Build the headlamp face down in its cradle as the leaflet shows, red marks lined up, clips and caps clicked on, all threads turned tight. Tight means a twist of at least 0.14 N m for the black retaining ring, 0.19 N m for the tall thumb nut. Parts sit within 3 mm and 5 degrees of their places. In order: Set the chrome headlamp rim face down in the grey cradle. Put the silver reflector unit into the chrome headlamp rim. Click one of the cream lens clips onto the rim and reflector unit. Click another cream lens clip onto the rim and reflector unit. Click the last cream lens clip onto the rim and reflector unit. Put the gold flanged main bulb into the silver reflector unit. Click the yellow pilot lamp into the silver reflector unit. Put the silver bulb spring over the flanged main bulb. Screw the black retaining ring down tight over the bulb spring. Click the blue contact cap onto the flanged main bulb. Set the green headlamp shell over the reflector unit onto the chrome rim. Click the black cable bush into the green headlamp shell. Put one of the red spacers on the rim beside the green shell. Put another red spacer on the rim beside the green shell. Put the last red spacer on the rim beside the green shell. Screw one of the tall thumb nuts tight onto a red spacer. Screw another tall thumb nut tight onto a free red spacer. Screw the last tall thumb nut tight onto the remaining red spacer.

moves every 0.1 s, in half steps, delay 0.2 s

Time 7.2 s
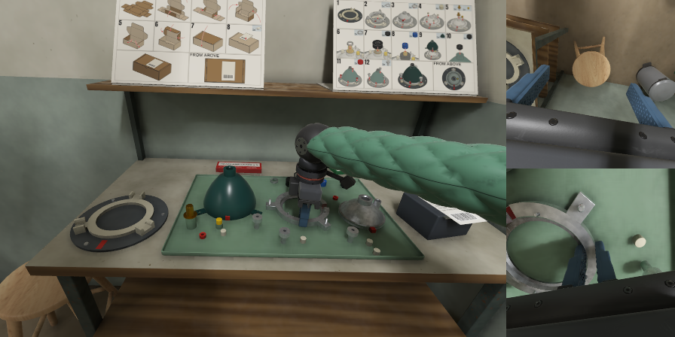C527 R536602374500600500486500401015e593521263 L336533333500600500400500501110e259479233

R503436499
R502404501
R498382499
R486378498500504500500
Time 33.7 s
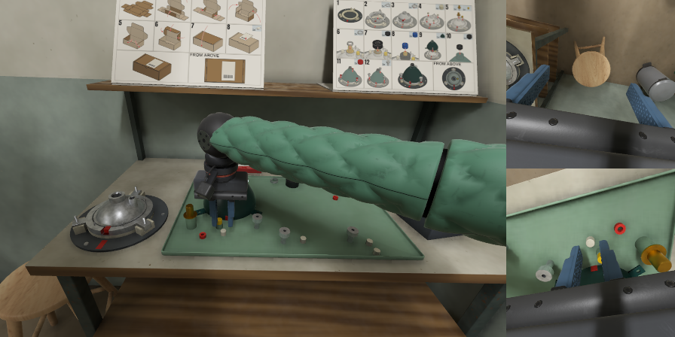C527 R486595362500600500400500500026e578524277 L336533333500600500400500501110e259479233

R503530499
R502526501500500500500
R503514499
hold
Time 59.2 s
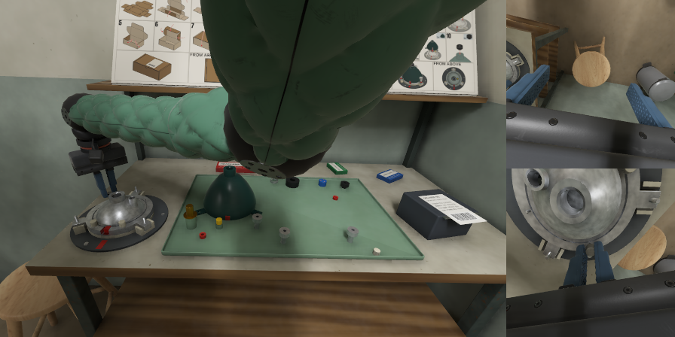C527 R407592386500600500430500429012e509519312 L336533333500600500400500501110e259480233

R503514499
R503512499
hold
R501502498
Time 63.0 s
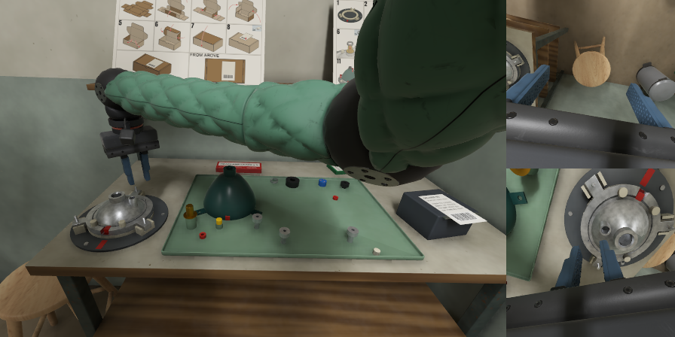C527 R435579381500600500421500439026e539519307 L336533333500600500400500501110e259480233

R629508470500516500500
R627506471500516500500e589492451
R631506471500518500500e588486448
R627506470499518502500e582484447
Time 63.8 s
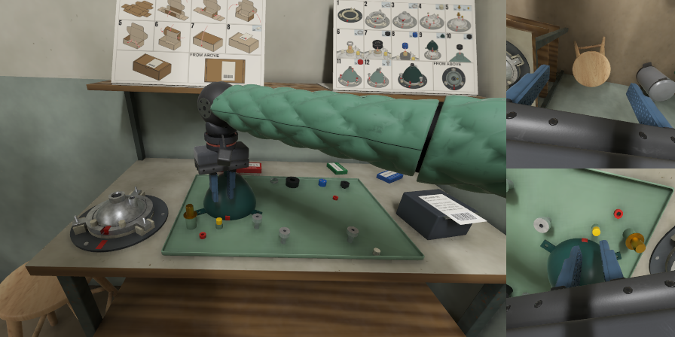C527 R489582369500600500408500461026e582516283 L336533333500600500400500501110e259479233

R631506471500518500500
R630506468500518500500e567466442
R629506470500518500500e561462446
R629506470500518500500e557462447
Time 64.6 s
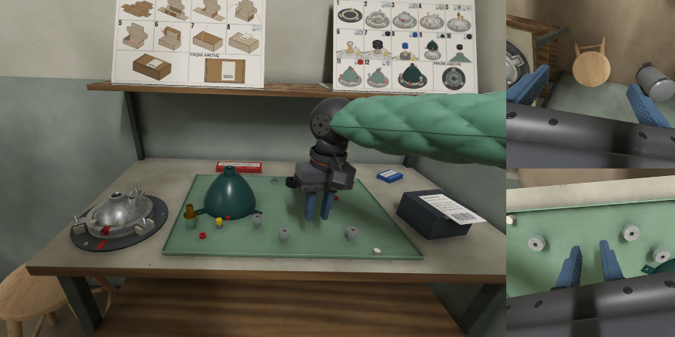C527 R542586358500600500401500485026e612502256 L336533333500600500400500501110e259479233

R614516472500516500500
R582532480500512500500
R541544490
R514532496501502498500
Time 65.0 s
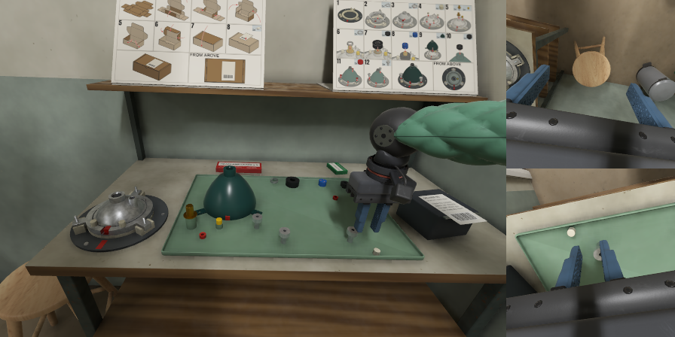C527 R568589353499600500400499497026e621493245 L336533333500600500400500501110e259479233

hold
hold
R499496497
hold
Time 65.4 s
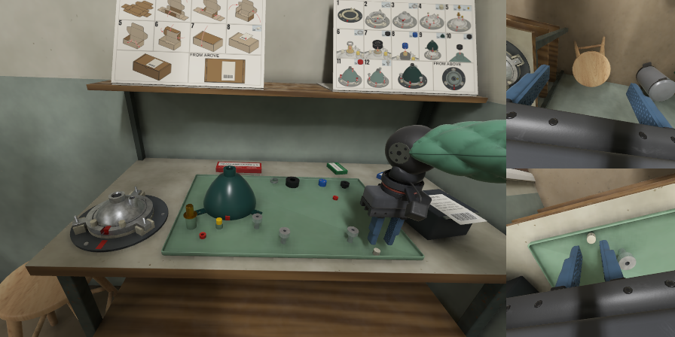C527 R574595352500600500400500499026e621494243 L336533334500600500400500501110e259480233

hold
R499498497
hold
hold
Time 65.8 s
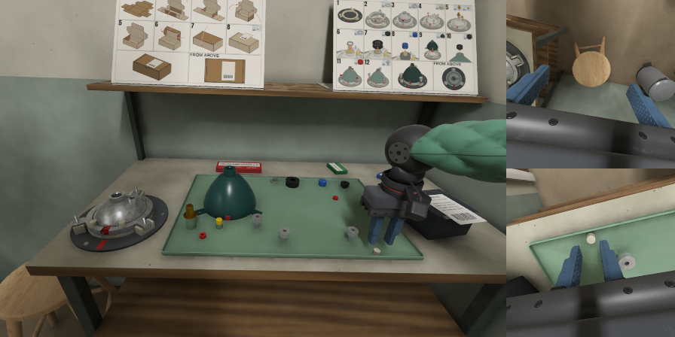C527 R574595351500600500400500499026e621494243 L336533333500600500400500501110e259479233

hold
R499510497
R497522497
R497528495
R497524497
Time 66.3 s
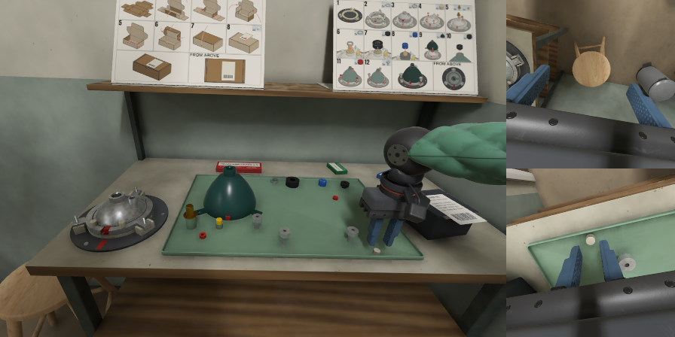C527 R573597351500600500400500499026e621495243 L336533333500600500400500501110e259480233

R499516497
hold
hold
R501496498500500500474
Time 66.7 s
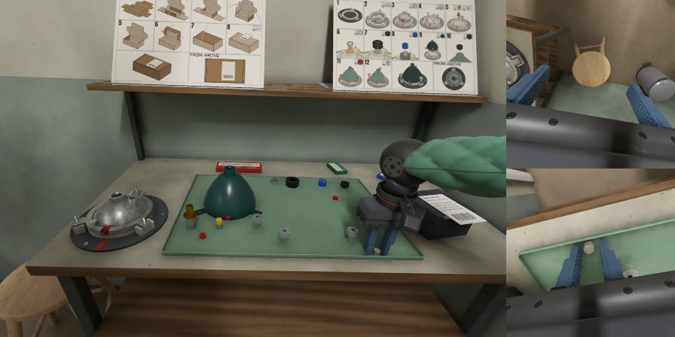C527 R573602351500600500400500499026e619498244 L336533333500600500400500501110e259480233

hold
hold
hold
hold
hold
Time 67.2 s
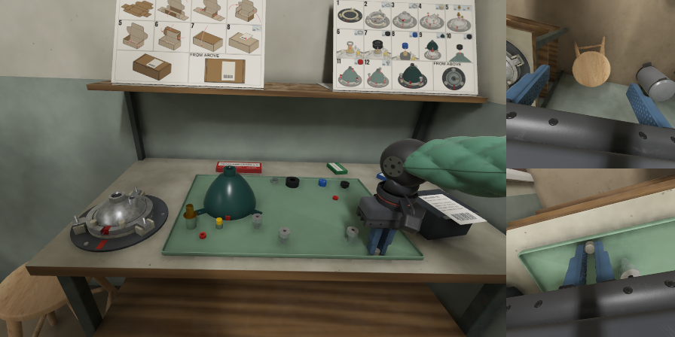C527 R573602351500600500400500499013e619498244 L336533333500600500400500501110e259480233

R497470497
R490442499502502501500
R468418509502506501500e506478514
R436416515500508500500
R406438524500512500500
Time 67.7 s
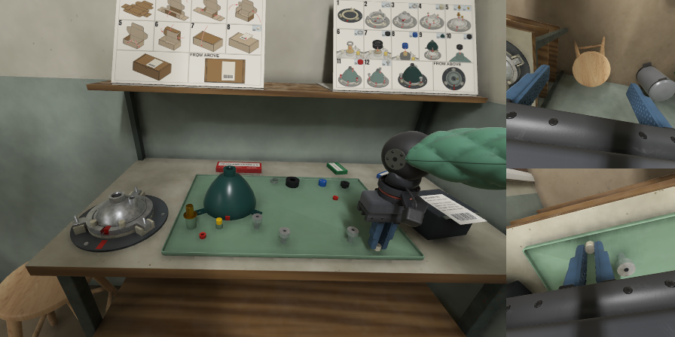C527 R572596351500600500400500500013e621495243 L336533333500600500400500501110e259479233

R384472528500514500500
R377492530500514500500
R374498533500514500500
R379502530500516500500
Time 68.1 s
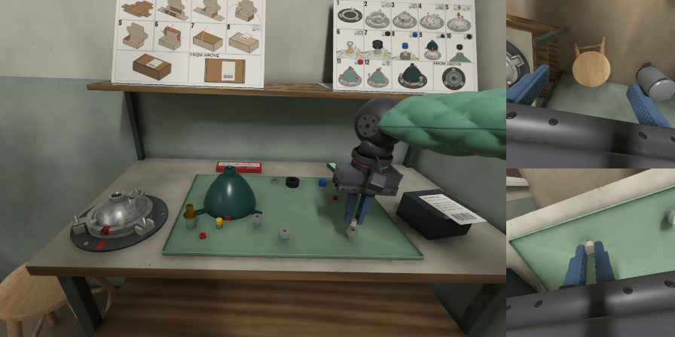C527 R554584356500600501400500508013e617498250 L336533333500600500400500501110e259480233

R377502530500516500500e425556568
R377500530500514500500e420550571
R379500530500514500500e415550567
R376500532502516501500e410550565
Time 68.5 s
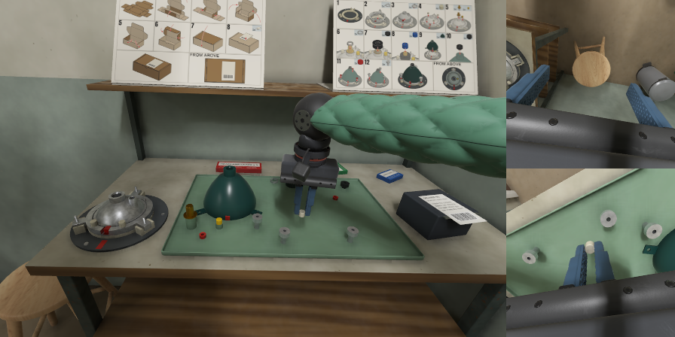C527 R528584363500600500402500519013e603510262 L336533334500600500400500501110e259479233

R379502530502516501500e406546562
R379502530500514500500e402540563
R379500530500514500500e398536562
R379502530502516501500e394534561
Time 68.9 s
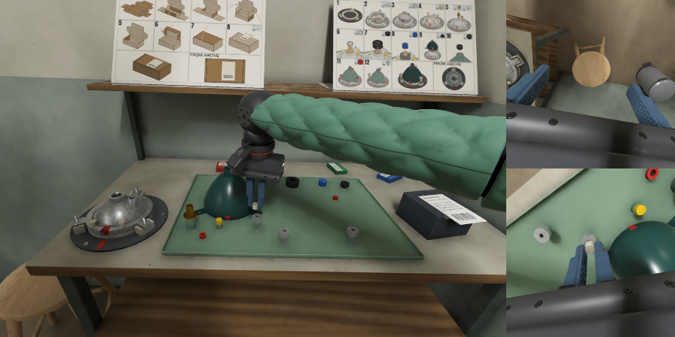C527 R501585369500600500405500530013e586520275 L336533333500600500400500501110e259479233

R381500531502516501500e392528556
R379500530499514502500e388522554
R375500529499514502500e382518554
R379500530502516501500e380514552
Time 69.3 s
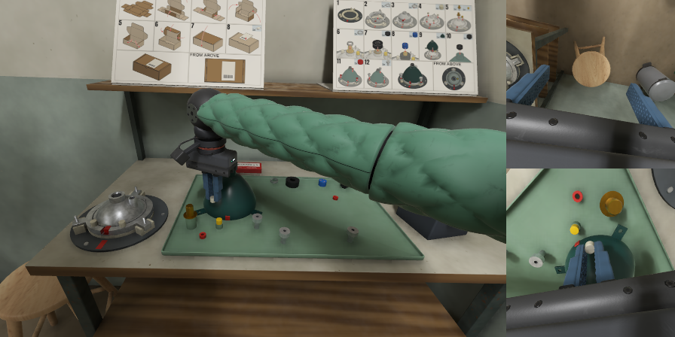C527 R476586376500600500409500541013e565526286 L336533333500600500400500501110e259479233

R376500532502516501500e377508551
R381500531502514501500
R386502528502514501500
R421516519502510501500
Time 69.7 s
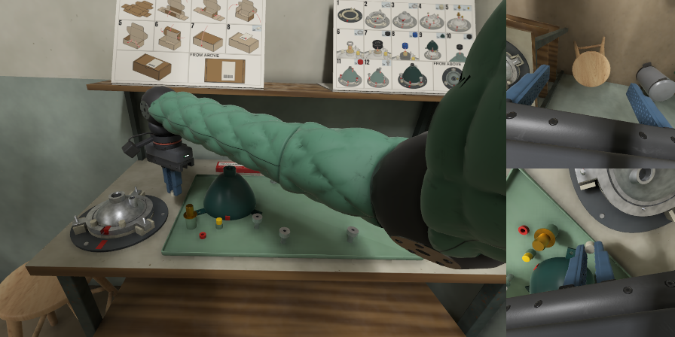C527 R449587383500600500414500551013e542530296 L336533333500600500400500501110e259479233

R455530509500506500500
R486524504
hold
R503498497
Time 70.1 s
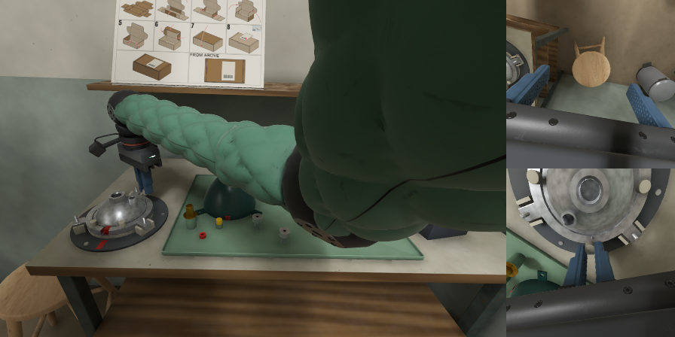C527 R431591387500600500418500557013e524530300 L336533333500600500400500501110e259479233

hold
hold
hold
R503506499
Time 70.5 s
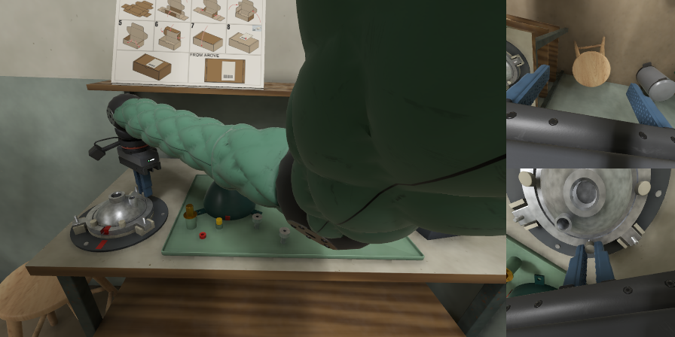C527 R430592387500600500418500557013e523531300 L336533333500600500400500501110e259480233

R503514497499500502500
R503518497
R503514499
hold
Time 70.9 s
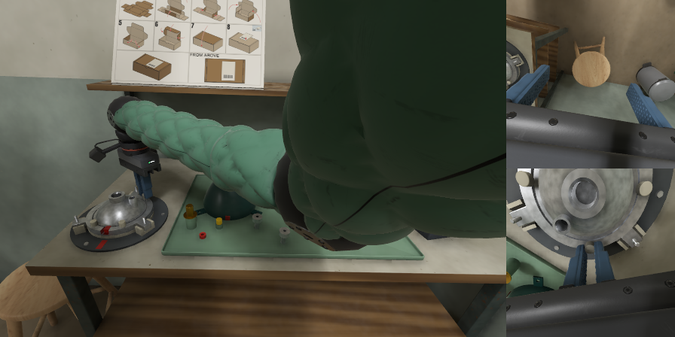C527 R430594387500600500418500557013e523531300 L336533333500600500400500501110e259479233

hold
hold
R503510499
R503516499
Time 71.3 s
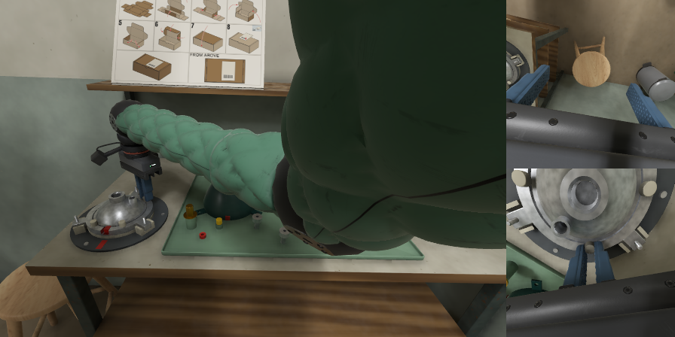C527 R430595387499600500418500557013e522532299 L336533333500600500400500501110e259480233

R503522499
R503526499
R503526499
hold
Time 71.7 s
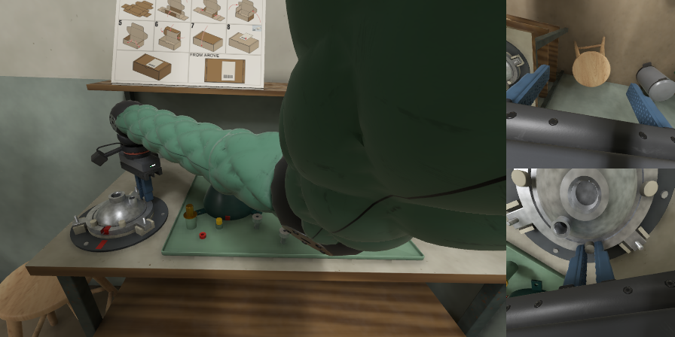C527 R431596387500600499418500557013e522531299 L336533333500600500400500501110e259480233

R503516499e492498504
R503508499e496496505
hold
hold
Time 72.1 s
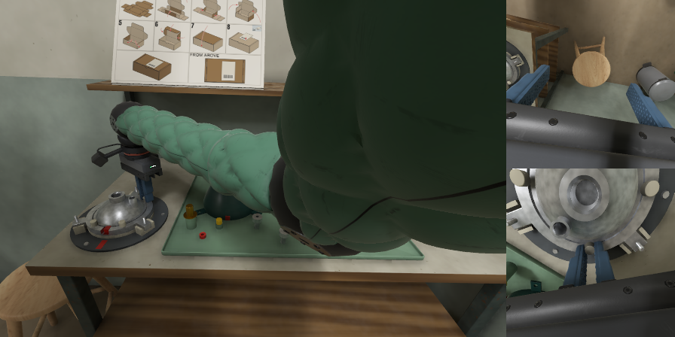C527 R431596387500600499418500557013e521531300 L336533333500600500400500501110e259480234

hold
hold
R501502498502500501510
R501498498502500501509
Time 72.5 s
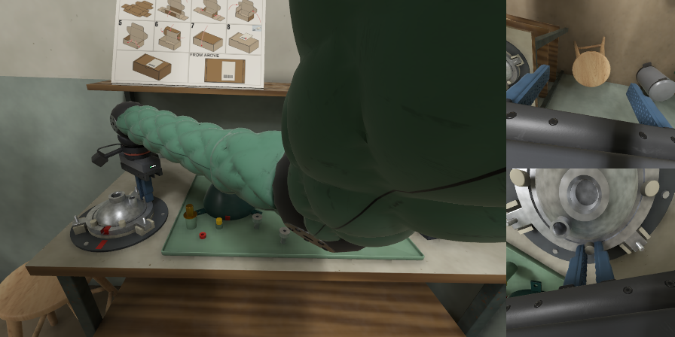C527 R431596387500600499418500557012e522531300 L336533333500600500400500501110e259480233

R503496499
hold
hold
hold
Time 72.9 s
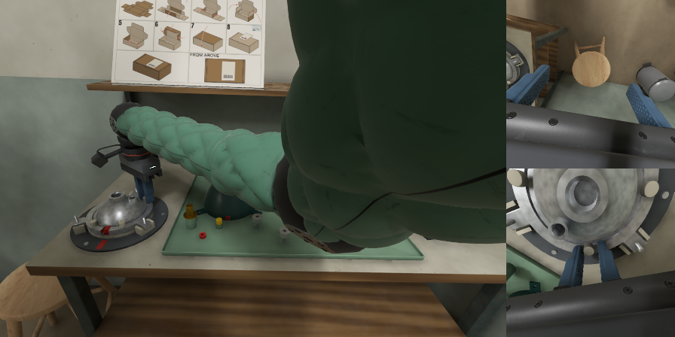C527 R430597388499600500418500557021e522531300 L336533334500600500400500501110e259480233

hold
R501498498
hold
hold
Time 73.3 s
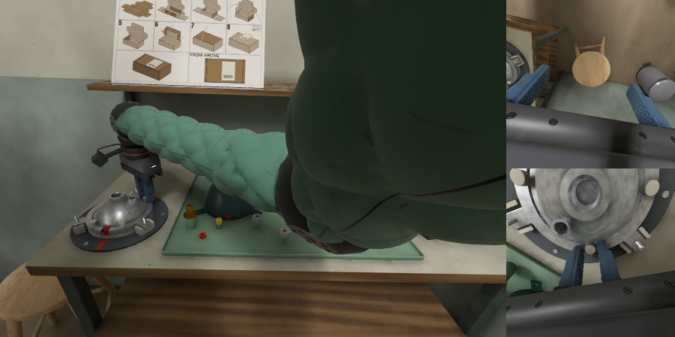C527 R431596387499600500418499557021e523531300 L336533333500600500400500501110e259479233

hold
hold
hold
R503496497
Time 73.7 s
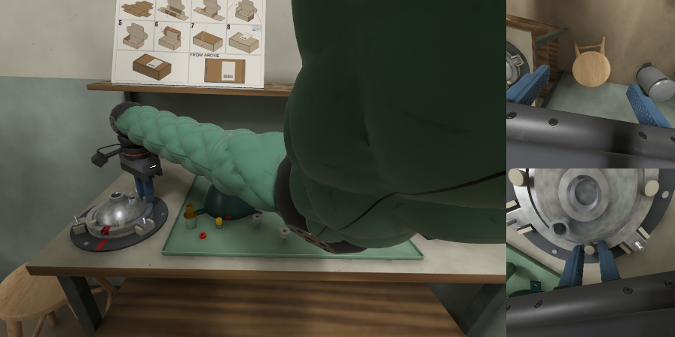C527 R431596387499600500418499557021e523531300 L336533333500600500400500501110e259480233

hold
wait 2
R503480499
R508462494498498499500
R533448481498484499500
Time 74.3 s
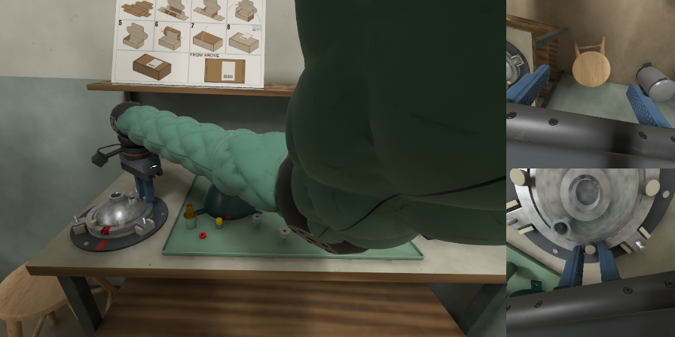C527 R431596387499600500418499557021e523531299 L336533333500600500400500501110e259480233

R564448464500468500500
R592454450500456500500
R605462441500448500509e611478481
R610466439500446500500e616470479
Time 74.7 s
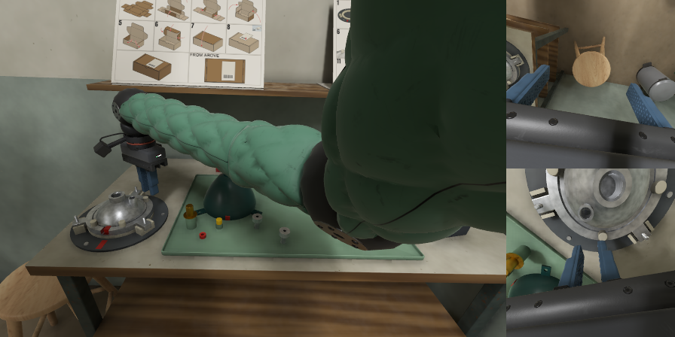C527 R437587384500600500412500547021e532530299 L336533334500600500400500501110e259480233

R602472443500448500500e607468475
R575492455498460499500
R549508472498474499500
R523512486
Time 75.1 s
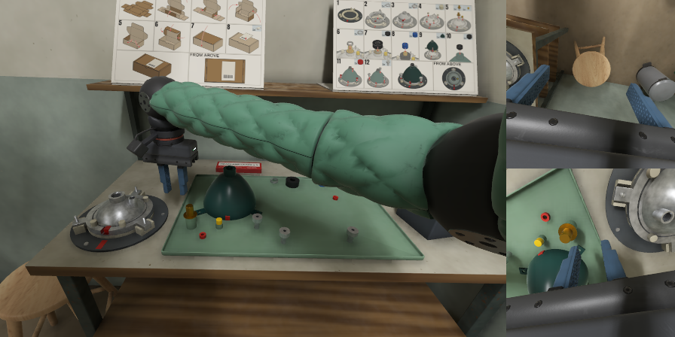C527 R459580372500600501401500512030e558525293 L336533333500600500400500501110e259479233

R508504494500496500500
hold
hold
R505514497
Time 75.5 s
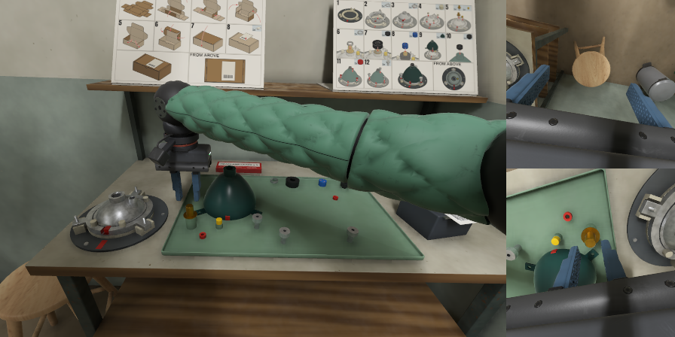C527 R465582369500600500400500500030e564523290 L336533333500600500400500501110e259479233

R505532497
R503542497
R501536498
R501524498
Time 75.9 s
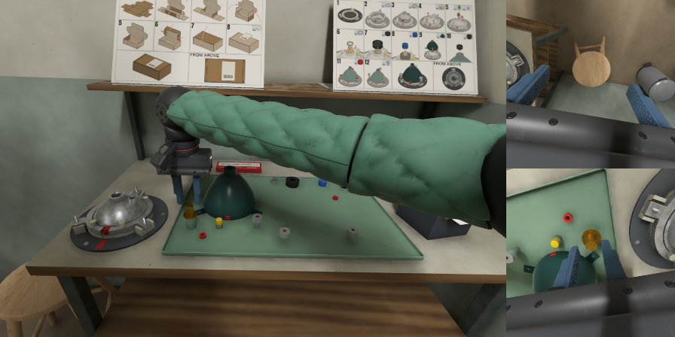C527 R465586369500600500400500500030e564524289 L336533333500600500400500501110e259479233

hold
hold
R503496497499500502470
hold
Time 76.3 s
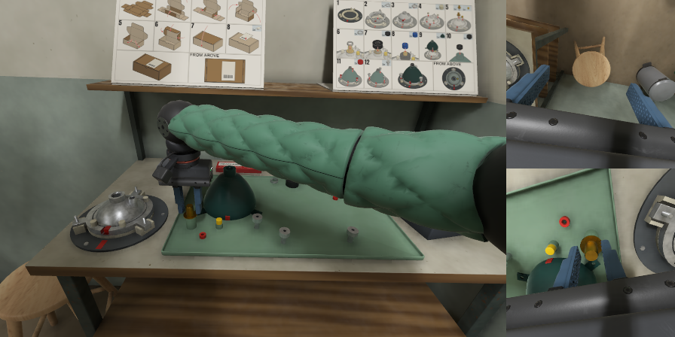C527 R465591369500600500400500500030e563526288 L336533333500600500400500501110e259479233

hold
R503498499
hold
hold
